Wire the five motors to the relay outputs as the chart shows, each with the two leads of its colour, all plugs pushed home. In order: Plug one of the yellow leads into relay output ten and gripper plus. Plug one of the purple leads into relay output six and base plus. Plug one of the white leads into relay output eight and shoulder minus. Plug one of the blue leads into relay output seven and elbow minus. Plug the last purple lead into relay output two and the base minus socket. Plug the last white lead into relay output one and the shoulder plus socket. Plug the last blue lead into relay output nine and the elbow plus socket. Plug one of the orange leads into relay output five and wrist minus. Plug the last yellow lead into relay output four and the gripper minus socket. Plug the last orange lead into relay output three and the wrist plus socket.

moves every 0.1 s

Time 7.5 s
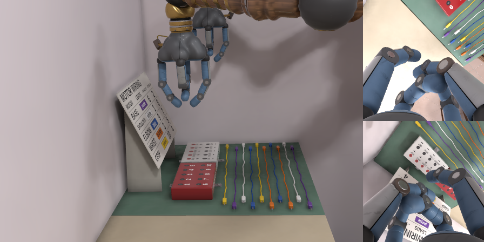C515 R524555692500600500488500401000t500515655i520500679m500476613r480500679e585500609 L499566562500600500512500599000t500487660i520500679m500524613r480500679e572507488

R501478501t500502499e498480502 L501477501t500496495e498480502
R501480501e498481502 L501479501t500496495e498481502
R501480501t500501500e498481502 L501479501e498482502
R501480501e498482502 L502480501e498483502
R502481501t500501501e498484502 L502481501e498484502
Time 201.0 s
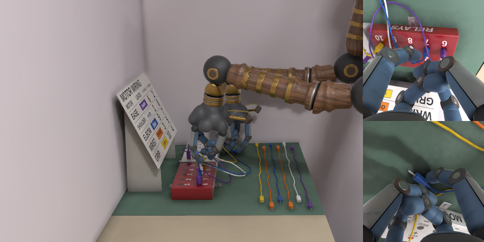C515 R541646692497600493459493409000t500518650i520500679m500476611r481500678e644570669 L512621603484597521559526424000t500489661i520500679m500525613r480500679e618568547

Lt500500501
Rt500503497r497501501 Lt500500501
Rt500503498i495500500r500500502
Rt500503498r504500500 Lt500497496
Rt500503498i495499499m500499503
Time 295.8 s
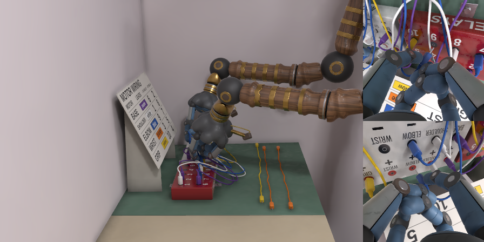C515 R502628675456583466434445449000t500517651i514500679m500476611r486500679e631568664 L508628626466583544551556434000t500483650i515500679m500525611r487501679e626570549

R501502501
R501505502
R500505501
R498503500
R497502499
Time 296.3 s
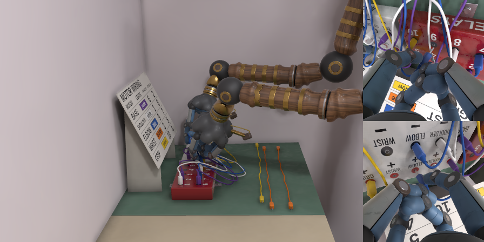C515 R501630676456583466434445449000t500517651i514500679m500476611r486500679e630568664 L508628626466583544551556434000t500483649i515500679m500524611r487501679e626570549

R498501499
R499501499
R500501500
R504501502
R508501504
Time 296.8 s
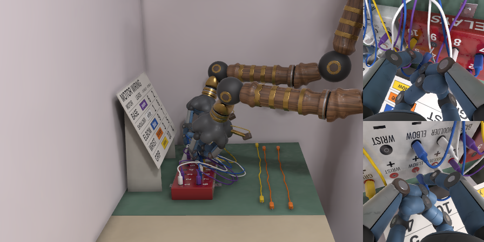C515 R500631676456583466434445449000t500517651i514500679m500476611r486500679e630567664 L508628626466583544551556434000t500482649i515500679m500525611r487501679e626570549

R506501502503500495500
R502500499507500490500
R498499497509500489500
R498499497509500488500e475491493
R499499497509500488500
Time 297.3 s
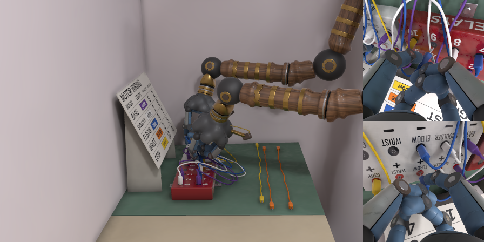C515 R502631677470592476427462443000t500517650i514501679m500476611r486501679e623565663 L508628626466583544551556434000t500483650i515500679m500525611r487501679e626570549

R499499497509500489500
R500501499506500493500
R501504500502500497500
R502506500
R502506500
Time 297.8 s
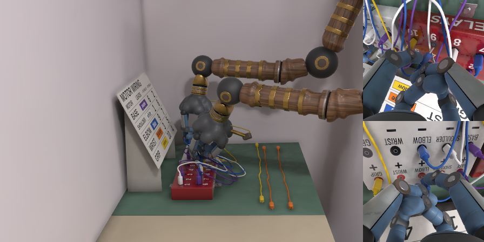C515 R501632676480597484424474440000t500518649i514500679m500476611r486501679e617563661 L508628626466583544551556434000t500483649i515500679m500524611r487501679e626570549

R502506501
R503505501
R503505501
R504505501
hold
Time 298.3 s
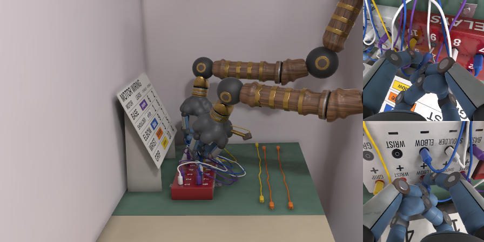C515 R502634677480597484424474440000t500519648i514501679m500476610r486501679e618563662 L508628626466583544551556434000t500482649i515500679m500525611r487501679e626570549

R502503500
hold
hold
Rt500495507i504500501m500498502r496500501
Rt500495506
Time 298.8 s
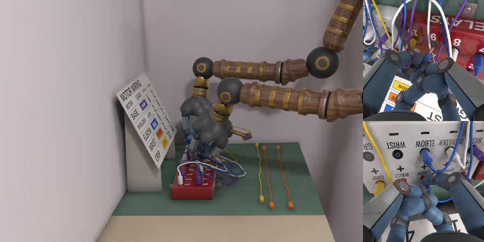C515 R502634677480597484424474440000t500518648i515501679m500476611r486501679e618563662 L508628626466583544551556434000t500483649i515500679m500524611r487501679e626570549

Ri505499501r495499501
Ri505499500r495499500
Rm500499502
Ri501500499r499500499
Rt500497506
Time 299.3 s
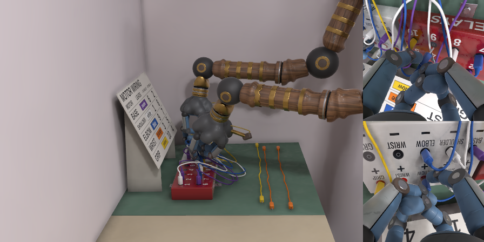C515 R502634677480597484424474440000t500517648i520500679m500475611r480500679e618563662 L508628626466583544551556434000t500482649i515500679m500525611r487501679e626570549

hold
Rt500496507
hold
Rt500496507
Rt500496507
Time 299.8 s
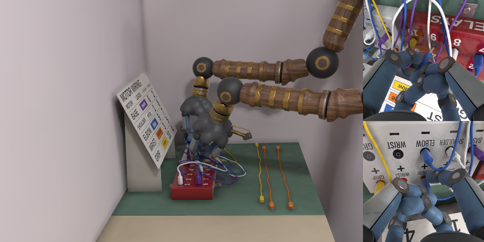C515 R502634677480597484424474440000t500517650i519500679m500475611r480500679e618563662 L508628626466583544551556434000t500483650i515500679m500525611r487501679e626570549

Rt500495510
R502505499
R502507499t500492509m500498502
R501509498t500489508
R500510498t500488507
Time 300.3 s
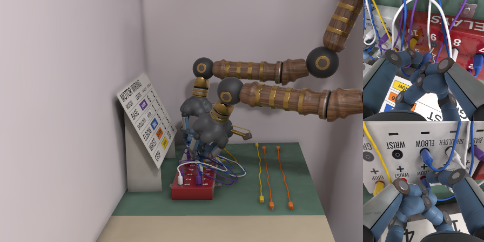C515 R502634677479597484424474440000t500517648i519500679m500475611r480500679e618563662 L508628626466583544551556434000t500483649i515500679m500524611r487501679e626570549

R502510499t500488507
R504509500t500487510
R504508501t500486514
R503506501t500488515i501499500
R503506500t500489518r499499501
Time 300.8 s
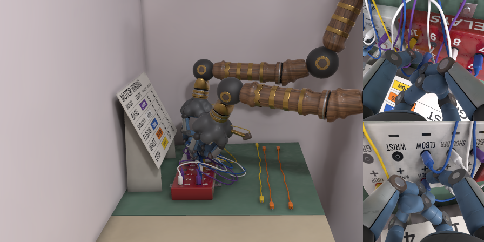C515 R502636677479597484424474440000t500513647i519500679m500474613r481500679e618563662 L508628626466583544551556434000t500482649i515500679m500525611r487501679e626570549

R502506500t500493516
R501506499t500496513
R501505498t500496513r500500499 L500500500
R501494498t500494514
R501482499t500491516
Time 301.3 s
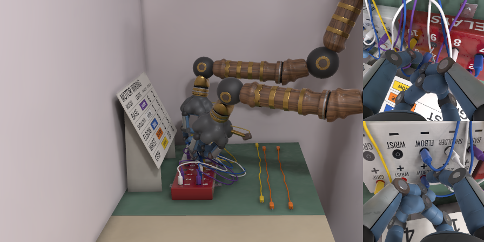C515 R502632677479597484424474441000t500514658i520500679m500475612r480500679e618563662 L508629626466583544551556434000t500483649i515500679m500524611r487501679e626570549

R504475499t500492511
R508471498t500497504
R511474497
R512482498
R508491499
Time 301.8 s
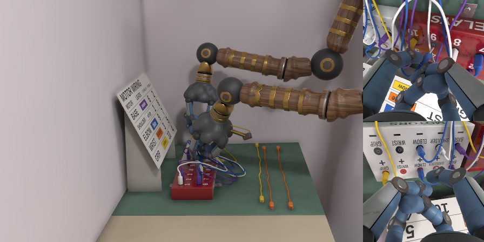C515 R507621677479597485424474440000t500508665i520500679m500475613r480500678e621565661 L508628626466583544551556434000t500482649i515500679m500525611r487501679e626570549

hold
R500500499
hold
L501499499501501500500
L502499497503507501500
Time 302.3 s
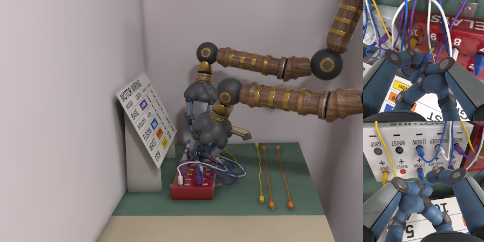C515 R507621676480597484424474440000t500508665i520500679m500475613r480500678e622565661 L508628626467582546549557434000t500483650i515500679m500525611r487501679e626570549

L502500495505513502500
L502500494506516503500
L502499494507517503500
L502500494507517502500
L501500494507517502500
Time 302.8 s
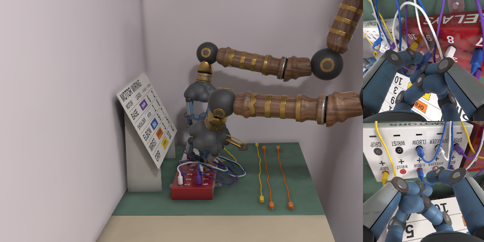C515 R507621676480597484424474440000t500508665i520500679m500475613r480500678e622565661 L509628624478576562527565429000t500483649i515500679m500524611r487501679e623570547

L501499496507517502500
L501499497506516502500
L501499498504510502500
hold
hold
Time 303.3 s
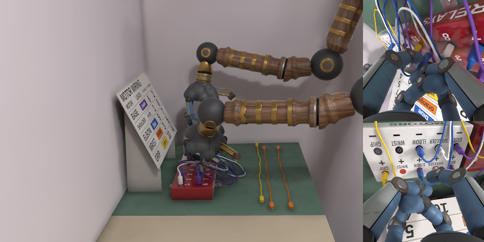C515 R507621676480597484424474440000t500508665i520500679m500475613r480500678e622565661 L509628623490569572509572432000t500482649i515500679m500525611r487501679e617568546

hold
hold
L502500500499494499500
L502500501498487499500
L503499501498485499500
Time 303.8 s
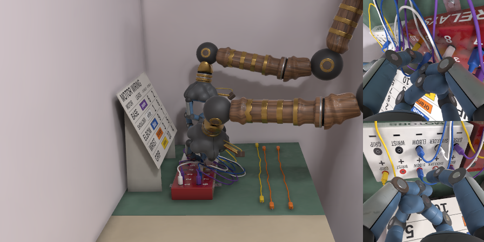C515 R507621676480597484424474440000t500508665i520500679m500475613r480500678e622565661 L509628623484570569517571432000t500483650i515500679m500525611r487501679e621569546

L503499501498485500500
L502499501498485500500
L502499501499485500500
L502499501499485500500
L503500501498485499500
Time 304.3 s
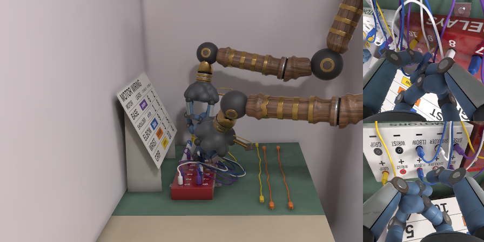C515 R507621676480597484424474440000t500508665i520500679m500475613r480500678e622565661 L509628624466573560537568437000t500483649i515500679m500524611r487501679e632571546

L502499501498485500500
L502499501499486500500
L502499500499491500500
hold
hold
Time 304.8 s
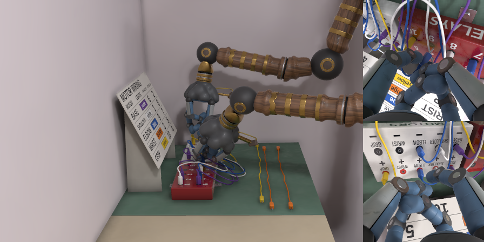C515 R507621676480597484424474440000t500508665i520500679m500475613r480500678e622565661 L510628624456575550549567444000t500482649i515500679m500525611r487501679e636572546

hold
L501503499503500503500
L501505498506500505500
L502504499
L502503502
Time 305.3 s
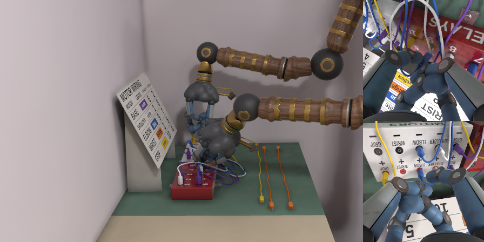C515 R507621676480597484424474440000t500508665i520500679m500475613r480500678e622565661 L510630624453570554546572447000t500483649i515500679m500524611r487500679e639572546

L501502505
L499501506
L498500504
L498500502
L498500502
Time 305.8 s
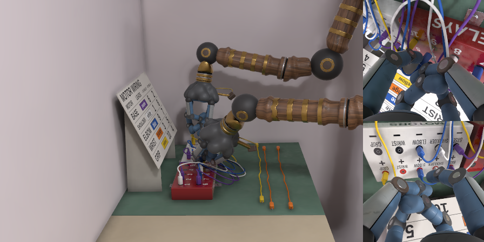C515 R507621676480597484424474440000t500508665i520500679m500475613r480500678e621565661 L508631626453570554546571447000t500482649i515500679m500525611r487500679e637572546

L498501502
L498501501
L500501500
L504501496
L508501492500501500500
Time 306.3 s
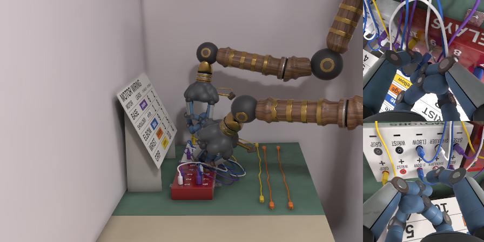C515 R507621676480597484424474440000t500508665i520500679m500475613r480500678e622565661 L508631626453570554546572447000t500483650i515499679m500525611r487500679e637572546

L506500494496506498500
L502499497491511497500
L499498499489513496500
L499498500489513495500
L498498501489513495500
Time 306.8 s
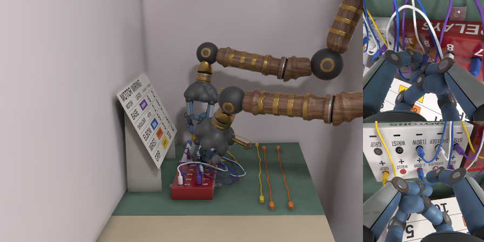C515 R507621676480597484424474440000t500508665i520500679m500475613r480500678e621565661 L509631625469581550536558427000t500483649i515499679m500524611r487499679e628571548

L498498501488513495500
L499498500488513495500
L499498500489513495500
L499498501489513495500
L499498501488513495500
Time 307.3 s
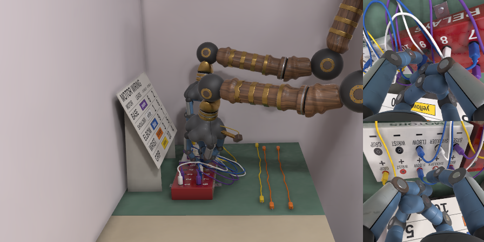C515 R507621676480597484424474440000t500508665i520500679m500475613r480500678e622565661 L509631625488592536520538410000t500482649i515499679m500525611r487500679e612566552

L499498501488513495500
L499499501490512496500
L500501501494508498500
L501504499
L501506498499500499500
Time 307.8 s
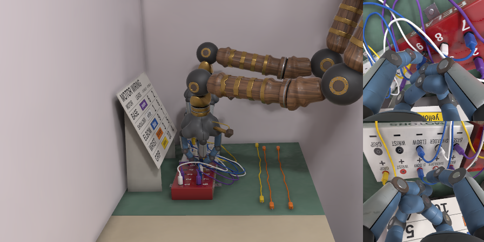C515 R507621676480597484424474440000t500508665i520500679m500475613r480500678e622565661 L509632625498597526508526404000t500482648i515499679m500524611r487500679e602561555

L501506498
L501505498
L502505497
L502505497
L501505497
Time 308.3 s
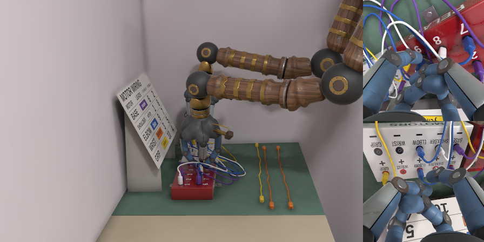C515 R507621676480597484424474440000t500508665i520500679m500475613r480500678e622565661 L509634624498597526508526404000t500481647i515499679m500524610r487500679e601561555

hold
hold
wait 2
Lt500498500i504500501r496500501
hold
Lt500498501i505500500r495500500
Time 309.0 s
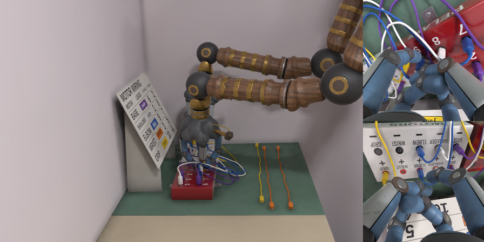C515 R507621676480597484424474440000t500508665i520500679m500475613r480500678e622565661 L509634624498597526508526404000t500481647i518499680m500524610r485500679e601561555

Lt500498500i502500500r495500501
Lt500498497r496500500
Li500501500m500502502
hold
hold
hold
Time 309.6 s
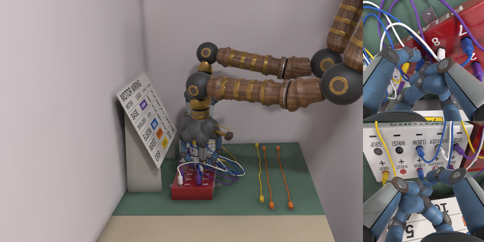C515 R507621676480597484424474440000t500508665i520500679m500475613r480500678e622565661 L509634624498597526508526404000t500481645i520500679m500524610r482500679e601561555

L502496500
L502489500
L501482500t500497499
L501476500500499501500t500497499m500501503
L501478499501492501500t500497499
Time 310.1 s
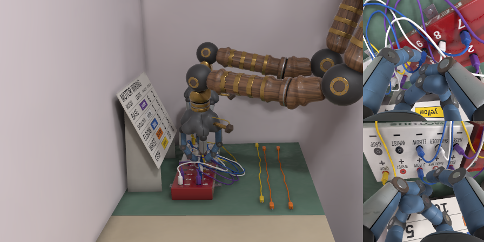C515 R507621676480597484424474440000t500508665i520500679m500475613r480500678e622565661 L509629624498597525508526404000t500482648i520500679m500525610r481500679e602562555

L502485499502485501500t500497499
L505489499502482501500t500497499
L506491498501482501500t500497499
L506495498501482501500t500497497
L505497498502482501500t500496495
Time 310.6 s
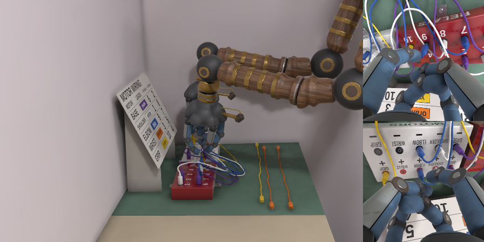C515 R507621676480597484424474440000t500508665i520500679m500475613r480500678e622565661 L510621623487596526539529412000t500483653i520500679m500524611r481500679e610565554

L505498498502483501500t500497496m500502502
L505498498502483502500t500497496
L506499498501482502500t500497495
L506499498501482501500t500496495
L506499498502482501500
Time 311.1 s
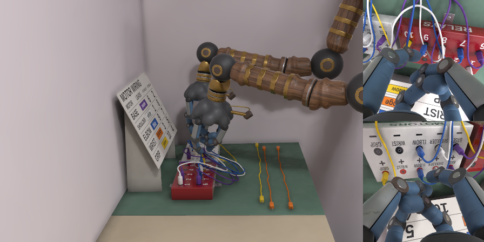C515 R507621676480597484424474440000t500508665i520500679m500475613r480500678e622565661 L512621623477595523563532429000t500482649i520500679m500524610r481500679e618568553

L506498498502482502500t500497497
L507499498501482502500t500497497
L507499499501483501500
L506498499501483501500t500497498
L506499498501483501500t500497498m500501503
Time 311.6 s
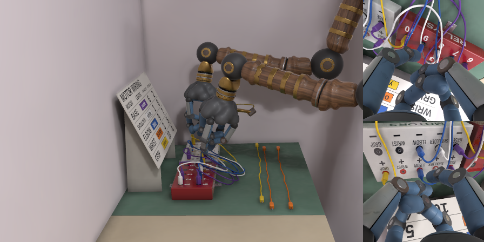C515 R507621676480597484424474440000t500508665i520500679m500475613r480500678e622565661 L515620622468593515584536458000t500482650i520500679m500525610r481500679e624569553

L505499498501486501500t500497499
L504499498501490501500t500497499
L503499499501495501500t500497497
hold
Lt500497496m500502502
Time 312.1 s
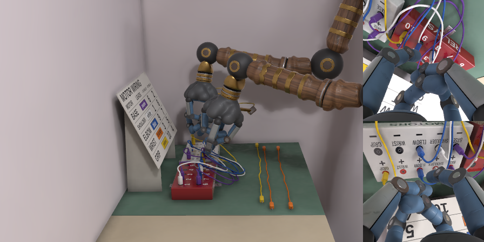C515 R507621676480597484424474440000t500508665i520500679m500475613r480500678e622565661 L516620621464593511589537473000t500483652i520500679m500524611r481500679e626570553

Lt500497496
Lt500497496i495500500r505500500
Lt500497495
Lt500496495r504500500
Lt500497496i498500499
Lt500497497
Lt500497498
Lm500501503
Lt500497498
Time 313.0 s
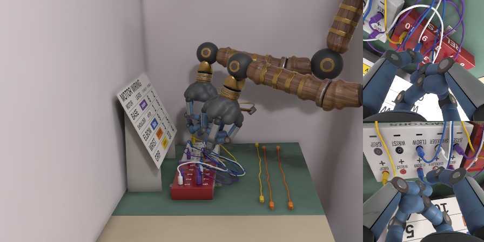C515 R507621676480597484424474440000t500508665i520500679m500475613r480500678e622565661 L516620621464593511589537473000t500482651i514500679m500525610r485500679e626570553

Lt500497498
hold
Lt500496495
Lt500497496m500502502
Lt500497496
L501501501t500497496
L502511509500498500500t500496495
L502522516500496500500t500497496
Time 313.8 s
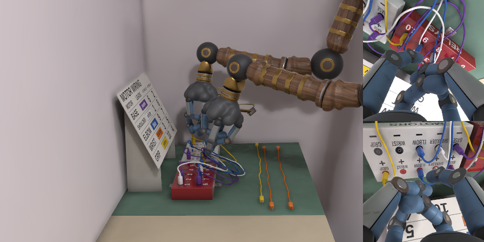C515 R507621676480597484424474440000t500508665i520500679m500475613r480500678e622565661 L516621622464593511589537473000t500482649i514500679m500524610r485500679e625569554

L501526514
L501525508t500497497
L502519503t500497498
L502512500t500497498m500501503
L501507499t500497498
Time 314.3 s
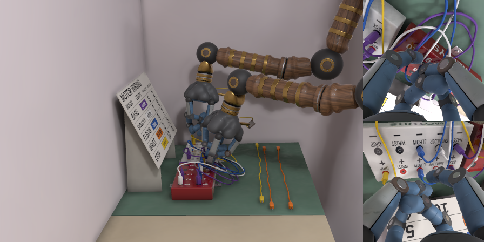C515 R507621676480597484424474440000t500508665i520500679m500475613r480500678e622565661 L517634628464593510590537476000t500482650i514500679m500525610r485500679e624569555

L501504499t500497498
L501502502t500497499
L501501505t500497497
L501500507t500496496
L502500508t500497496m500502502r500501500
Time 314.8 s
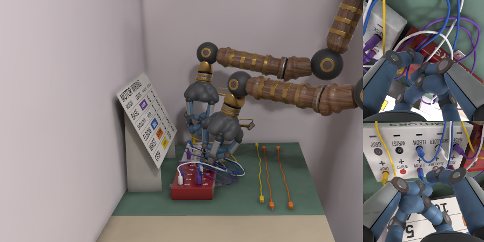C515 R507621676480597484424474440000t500508665i520500679m500475613r480500678e622565661 L517636630464593510590537476000t500483652i513500678m500524611r485500679e623569556

L502500509t500497496
L502501510t500497496r502500499
Lt500496495
L501502505
Lr507499497
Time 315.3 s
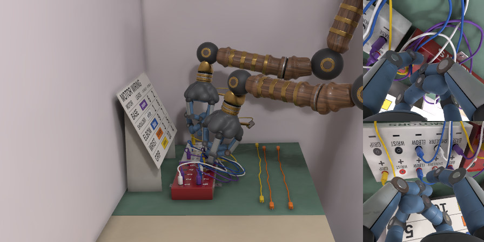C515 R507621676480597484424474440000t500508665i520500679m500475613r480500678e621565661 L517635632464593509590537476000t500482649i513500678m500524610r479501681e621568557

Lt500497497
hold
Lt500497498
L502500499t500497498
Lt500497498m500501503
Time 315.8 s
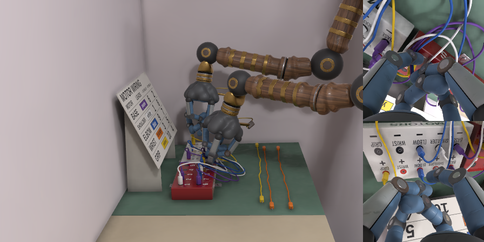C515 R507621677480597484424474440000t500508665i520500679m500475613r480500678e622565661 L517635633464593510590537476000t500483651i512500678m500525610r484500679e621568557

Lt500497499r501501499
Lt500497497
Lt500497495r501500499
Lt500497496m500502502
Lt500497496
Lt500497495
hold
Lt500497496
hold
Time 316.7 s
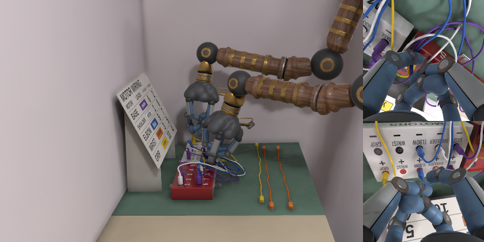C515 R507621676480597484424474440000t500508665i520500679m500475613r480500678e622565661 L517636633464593510590537476000t500482649i512500678m500525610r485500678e621568557

hold
Lt500497498m500501503
Lt500497498
Lt500497498
Lt500497499
Lt500497497
Lt500496495
Lt500497496m500502502
Lt500497496
Lt500497495
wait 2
Lt500497497
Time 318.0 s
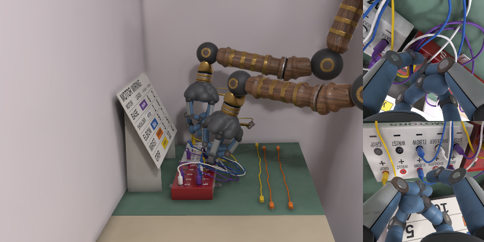C515 R507621676480597484424474440000t500508665i520500679m500475613r480500678e622565661 L517636633464593510590537476000t500482649i513500678m500525610r485500678e621568557

Lt500497498m500501503
Li490500495r510500495
Lt500497498i490500494
Lt500497498i491500494r509500495
Lt500497499i491500494r508500495
Lt500497499r508500495
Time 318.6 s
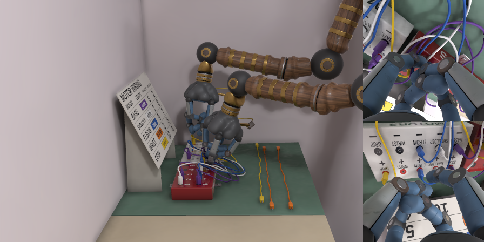C515 R507621676480597484424474440000t500508665i520500679m500475613r480500678e622565661 L517636633464593510590537476000t500483652i506500674m500525610r491500675e621568557

Lt500497497i492500495
Li492500495
Lm500502502
Lt500497496
Lt500497496
Lt500497496
Lt500497496
hold
L500499499t500497497
L498498499
L497496499t500497498m500501503
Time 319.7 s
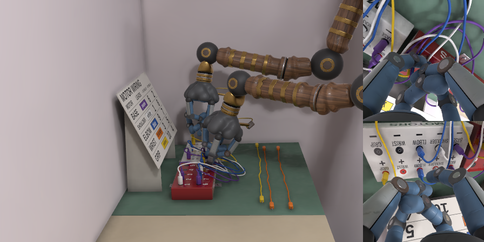C515 R507621676480597484424474440000t500508665i520500679m500475613r480500678e622565661 L516635633464593510590537476000t500482650i506500674m500525610r491500675e621568557

L498495500t500497498
L499492500t500497499
L500490498
L500491497
Lt500497496
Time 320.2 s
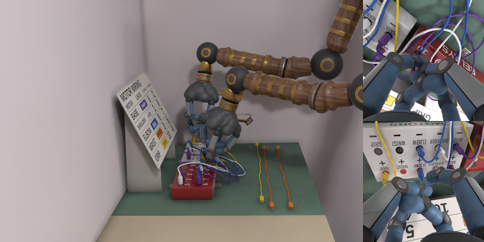C515 R507621676480597484424474440000t500508665i520500679m500475613r480500678e622565661 L516632633464593510590537476000t500483653i506500674m500524611r491500675e621568557

Lm500502502
Lt500497496
L501499499t500497496
Lt500497496
Lt500497496
hold
L501499499t500497497
hold
Lt500497498
Lt500497498m500501503
L502500498500499499500t500497499
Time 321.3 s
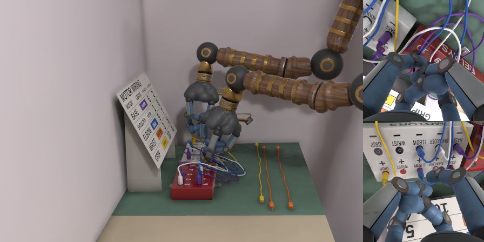C515 R507621676480597484424474440000t500508665i520500679m500475613r480500678e622565661 L516632632464593510590537476000t500483651i506500674m500525610r491500675e621568557

L504503495499496496500t500497497
L505507493498493492500t500497495
L504509494497491489500t500497496m500502502
L501509496498491489500t500497496
L500508498499495493500t500496495
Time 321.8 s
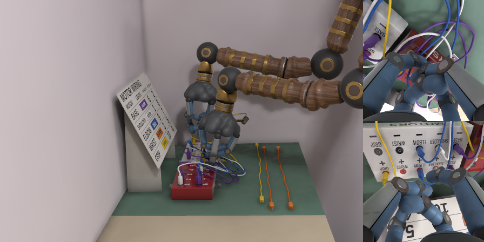C515 R507621676480597484424474440000t500508665i520500679m500475613r480500678e622565661 L517636630477597503596523487000t500483650i506500674m500524611r491500675e614566561

L501506499
L502503499500501500500t500497496
L501503500500502500500t500497497
L500503502500504500500r505500498
L499503504500507500500t500497498
